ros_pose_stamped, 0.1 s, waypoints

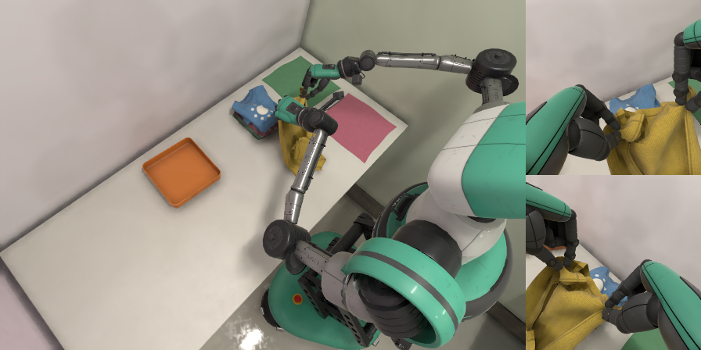R 544 -237 192, 11 35 -93, 87 42 26, 0, tips 15 37 125, 17 52 126, 7 45 63, -10 43 56, -22 41 51. L 536 -126 188, 26 -27 -93, -97 -10 -24, 0, tips 13 -42 122, 17 -56 124, 7 -45 63, -10 -43 56, -22 -42 51. Base. Camera 197 457 992, 26 -39 -88, -72 -69 10
right_pose: {position: {x: 0.5444, y: -0.2368, z: 0.1919}, orientation: {x: -0.507, y: -0.841, z: -0.182, w: 0.045}}
right_gripper: {position: 0.0000}
right_thumb: {thumb_x: 0.0150, thumb_y: 0.0372, thumb_z: 0.1251}
right_index: {index_x: 0.0166, index_y: 0.0515, index_z: 0.1256}
right_middle: {middle_x: 0.0065, middle_y: 0.0451, middle_z: 0.0626}
right_ring: {ring_x: -0.0103, ring_y: 0.0433, ring_z: 0.0560}
right_little: {little_x: -0.0218, little_y: 0.0415, little_z: 0.0509}
left_pose: {position: {x: 0.5355, y: -0.1255, z: 0.1882}, orientation: {x: 0.716, y: -0.672, z: 0.190, w: 0.010}}
left_gripper: {position: 0.0000}
left_thumb: {thumb_x: 0.0127, thumb_y: -0.0418, thumb_z: 0.1223}
left_index: {index_x: 0.0169, index_y: -0.0558, index_z: 0.1243}
left_middle: {middle_x: 0.0069, middle_y: -0.0448, middle_z: 0.0626}
left_ring: {ring_x: -0.0098, ring_y: -0.0425, ring_z: 0.0560}
left_little: {little_x: -0.0219, little_y: -0.0417, little_z: 0.0509}
base: {forward: 0.0000, left: 0.0000, turn_left: 0.000}

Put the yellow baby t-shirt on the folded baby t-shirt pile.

right_pose: {position: {x: 0.5473, y: -0.2375, z: 0.1894}, orientation: {x: -0.507, y: -0.841, z: -0.181, w: 0.047}}
right_thumb: {thumb_x: 0.0188, thumb_y: 0.0715, thumb_z: 0.1085}
right_index: {index_x: 0.0236, index_y: 0.0190, index_z: 0.1068}
right_middle: {middle_x: 0.0065, middle_y: 0.0448, middle_z: 0.0627}
right_ring: {ring_x: -0.0108, ring_y: 0.0437, ring_z: 0.0554}
right_little: {little_x: -0.0214, little_y: 0.0414, little_z: 0.0508}
left_pose: {position: {x: 0.5389, y: -0.1264, z: 0.1856}, orientation: {x: 0.715, y: -0.673, z: 0.188, w: 0.011}}
left_thumb: {thumb_x: 0.0186, thumb_y: -0.0665, thumb_z: 0.1103}
left_index: {index_x: 0.0212, index_y: -0.0301, index_z: 0.1111}
left_middle: {middle_x: 0.0069, middle_y: -0.0449, middle_z: 0.0626}
left_ring: {ring_x: -0.0099, ring_y: -0.0428, ring_z: 0.0559}
left_little: {little_x: -0.0215, little_y: -0.0417, little_z: 0.0508}
base: {forward: 0.0527, left: -0.0001, turn_left: -0.006}
